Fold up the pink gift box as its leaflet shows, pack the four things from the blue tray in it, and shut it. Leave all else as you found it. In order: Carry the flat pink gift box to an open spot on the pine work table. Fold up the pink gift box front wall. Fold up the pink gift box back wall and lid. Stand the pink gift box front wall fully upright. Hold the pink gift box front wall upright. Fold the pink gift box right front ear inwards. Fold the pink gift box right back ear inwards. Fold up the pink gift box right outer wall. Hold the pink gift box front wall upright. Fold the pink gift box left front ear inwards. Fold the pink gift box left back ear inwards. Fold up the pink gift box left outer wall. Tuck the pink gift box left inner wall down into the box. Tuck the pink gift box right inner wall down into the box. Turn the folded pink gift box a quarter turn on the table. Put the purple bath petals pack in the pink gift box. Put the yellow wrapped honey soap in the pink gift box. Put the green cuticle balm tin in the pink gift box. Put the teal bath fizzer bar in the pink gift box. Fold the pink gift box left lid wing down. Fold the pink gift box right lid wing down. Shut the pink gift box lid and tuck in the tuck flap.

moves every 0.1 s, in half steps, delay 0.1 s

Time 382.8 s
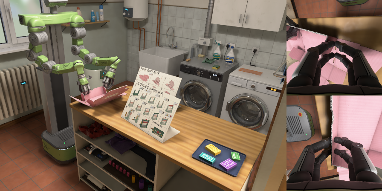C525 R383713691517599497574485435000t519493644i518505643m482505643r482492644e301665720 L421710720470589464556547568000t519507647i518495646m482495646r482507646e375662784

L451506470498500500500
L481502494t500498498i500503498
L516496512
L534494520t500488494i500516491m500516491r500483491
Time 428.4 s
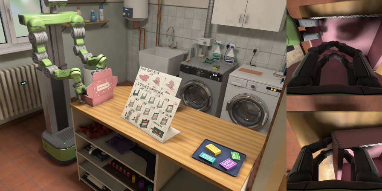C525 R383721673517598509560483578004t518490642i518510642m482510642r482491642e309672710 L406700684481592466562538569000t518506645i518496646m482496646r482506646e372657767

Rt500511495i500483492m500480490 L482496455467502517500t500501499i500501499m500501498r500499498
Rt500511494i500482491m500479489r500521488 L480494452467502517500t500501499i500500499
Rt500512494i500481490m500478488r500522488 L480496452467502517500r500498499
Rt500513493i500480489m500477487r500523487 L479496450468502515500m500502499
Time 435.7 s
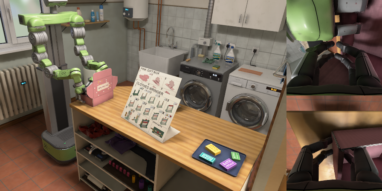C525 R383721673517598509560483578003t518491641i518510642m482510642r482491641e309672710 L396699663464570438553570548002t518511644i518493645m482493644r482508644e373662765

Lt500473483i500535471m500536470r500463471
Lt500481488i500527480m500528479r500472480
Lt500488493i500519488m500520488r500480488
Lt500495497i500510494m500511494r500489494
Lt500502501i500501500m500501500r500499500
Lt500505502i500496502m500497502r500503502
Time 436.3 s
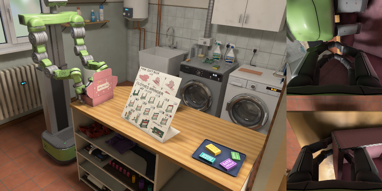C525 R383721673517598509560483578003t518491641i518510642m482510642r482491641e309672710 L396699663464570438553570548000t518507642i518496643m482495643r482506643e373662765

hold
hold
Lt500487494i500517490m500518490r500482490
Lt500475485i500533476m500533476r500467476
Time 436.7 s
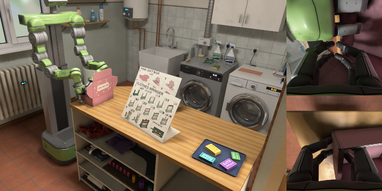C525 R383721673517598509560483578003t518491641i518510642m482510642r482491641e309672710 L396699663464570438553570548002t518511644i518494645m482493644r482508644e373662765

Lt500473483i500535471m500536470r500463471
Lt500481488i500527480m500528479r500472480
Lt500488493i500519488m500520488r500480488
Lt500495497i500510495m500511495r500489495
Lt500502501i500501501m500501500r500499500
Lt500505502i500495503m500497502r500503502
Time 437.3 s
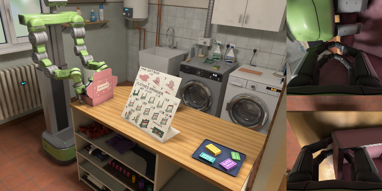C525 R383721673517598509560483578003t518491641i518510642m482510642r482491641e309672710 L396699663464570438553570548000t518508643i518496643m482495643r482507643e373662765

Li500496502
hold
Lt500487494i500518490m500518490r500482490
Lt500474486i500534476m500533477r500466477
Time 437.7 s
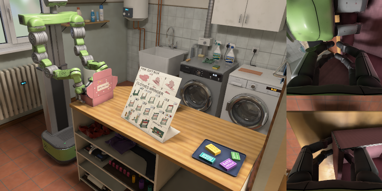C525 R383721673517598509560483578003t518491641i518510642m482510642r482491641e309672710 L396699663464570438553570548000t518509643i518496644m482495644r482507643e373662765

Lt500473482i500535470m500536470r500463470
Lt500481488i500527480m500528479r500471480
Lt500488493i500519488m500520488r500480488
Lt500495497i500510495m500511494r500489494
Lt500502500i500501500m500501499r500499499
Lt500505502i500495503m500497502r500503502
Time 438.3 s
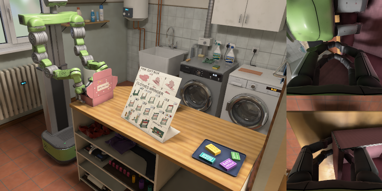C525 R383721673517598509560483578003t518491641i518510642m482510642r482491641e309672710 L396699663464570438553570548000t518509643i518497643m482495643r482506643e373662765

hold
Lt500502501i500497501
Lt500487494i500518490m500518490r500482490
Lt500474485i500534475m500534476r500466476
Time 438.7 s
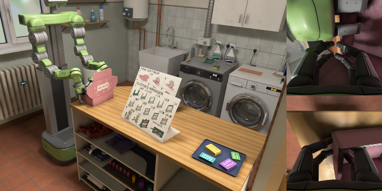C525 R383721673517598509560483578003t518491641i518510642m482510642r482491641e309672710 L396699663464570438553570548002t518511644i518493645m482493644r482508644e373662765

Lt500473482i500535471m500537470r500463471
Lt500481488i500527480m500528479r500472480
Lt500488493i500519488m500520487r500480488
Lt500495497i500510495m500511494r500489494
Lt500501500i500500501m500501499r500499499
Lt500504502i500495503m500497502r500503502
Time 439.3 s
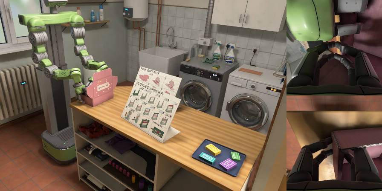C525 R383721673517598509560483578003t518491641i518510642m482510642r482491641e309672710 L396699663464570438553570548000t518509643i518497643m482495643r482506643e373662765

hold
L500502500500498500500t500500499i500501499m500502499r500498499
Re502514498 L501514496500494500500t500485492i500521487m500521487r500479488e500498498
R500504502500500500500 L499524494500492500500t500474485i500535473m500535474r500465475
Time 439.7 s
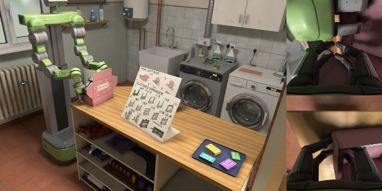C525 R383721673517598509560483578003t518491641i518510642m482510642r482491641e309673709 L396700663466570437552570549000t518508642i518497643m482495643r482506643e373662765

L500528498t500475485i500533473m500535473r500465474
R498504502 L502526502t500483490i500526482m500527482r500473482
L501532504t500491494i500518489m500518489r500482489
L499534504t500499500i500511496m500509496r500491496
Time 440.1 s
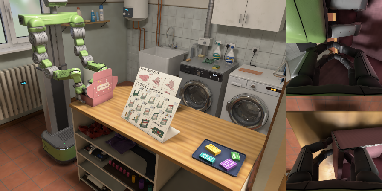C525 R382721673517598509560483578003t518491641i518510642m482510642r482491641e309673709 L396704662467569436551570550000t519502639i518493644m482496642r482505642e373663765

L499530504t500505503i500508498m500505498r500495498
Lt500495498i500526485m500523486r500480488
Lt500486492i500541468m500538471r500468475
R500504502 Lt500485492i500542467m500540470r500467475
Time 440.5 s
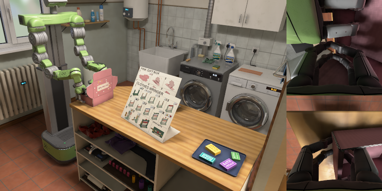C525 R382721673517598509560483578003t518491641i518510642m482510642r482491641e309673709 L397705663467569436551570550000t519498636i518491645m482493643r482502640e373663765

R500506502t500512494i500481491m500477488r500523487 L496522501t500489496i500538474m500536476r500472482
Rt500507497i500488495m500483492r500517492 L495526503t500493499i500534480m500531483r500477488
R500508502t500504498i500493498m500488495r500512495 L497528503t500496501i500530484m500528486r500481491
Rt500502499i500496499m500491497r500509496 Lt500497502i500528486m500526488r500483493
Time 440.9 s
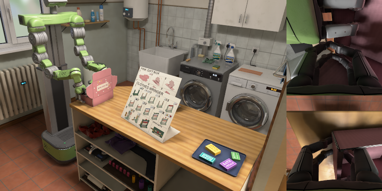C525 R382721673517598509560483578004t518490641i518511642m482511642r482491641e309673709 L397705663467569436551570549000t519496637i518489647m482491646r482500641e373663765

Rt500501500i500498500m500493498r500507497 Lt500499502i500527487m500525488r500486494
Rt500501500i500499500m500495498r500506498 Lt500500502i500527487m500524488r500487494
R500506502t500500501i500501500m500496498r500505498 L496526501t500501502i500526488m500524488r500489494
R500504502r500505499 Lm500523489r500489495
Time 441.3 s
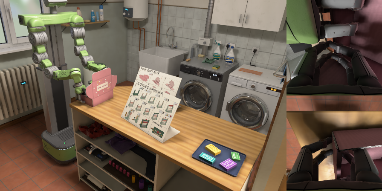C525 R382721673517598509560483578007t518489642i518512643m482511643r482490641e309673709 L397706663467569436551570549000t519495638i518488648m482490647r482499642e373663765

Rt500499500i500501500m500497499r500504499 L496520501t500502503i500525489r500490496
R500502502r500503499 L496506501
Ri500496499m500498500r500503500 L496492501i500524489m500522490r500491496
R500500502t500504500i500491497m500490497r500508499 L496478501t500506504i500516493m500514494r500496499
